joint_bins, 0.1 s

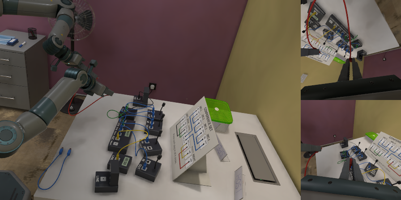R joints 51 20 -57 100 -136 56 18, 709 71 322, 51 64 -58, 75 -66 -7, 11. L joints 85 37 -106 129 31 -99 -37, 621 209 330, 70 26 -66, -59 73 -34, 10. Torso joints 818. Base. Camera 714 -1015 949, 16 85 -51, 98 -9 15

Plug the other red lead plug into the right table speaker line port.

128 128 128 128 128 128 128 0 128 128 128 128 128 128 128 0 128 127 127 128
